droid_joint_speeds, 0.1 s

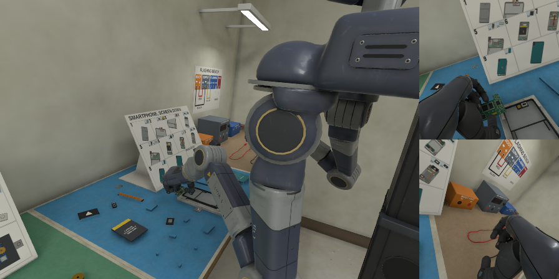R joints 86 35 -82 120 4 -74 41, 482 -359 120, 32 -12 -94, 82 -46 34, 22, tips 17 21 106, 17 72 108, 6 44 75, -10 40 66, -21 39 60. L joints 20 -2 -39 120 -13 -73 45, 448 92 50, 21 -32 -92, -93 -35 -9, 16, tips 18 -24 107, 17 -67 108, 7 -44 67, -10 -41 60, -21 -40 54. Torso joints 567. Base. Camera -62 542 434, 64 -72 -28, -73 -68 8

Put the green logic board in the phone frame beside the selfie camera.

[0.00, 0.00, 0.00, 0.01, 0.00, 0.00, 0.00, 0.77, 0.000, 0.000, 0.000, 0.000, 0.000, 0.000, 0.000, 0.000, 0.000, 0.000, 0.000, 0.000, 0.000, 0.000, 0.000, -0.24, 0.25, -0.19, -0.29, 0.18, 0.01, 0.42, 0.87, 0.000, 0.000, 0.000, 0.000, 0.000, 0.000, 0.000, 0.000, 0.000, 0.000, 0.000, 0.000, 0.000, 0.000, 0.000, 0.000, 0.000, 0.000, 0.00]
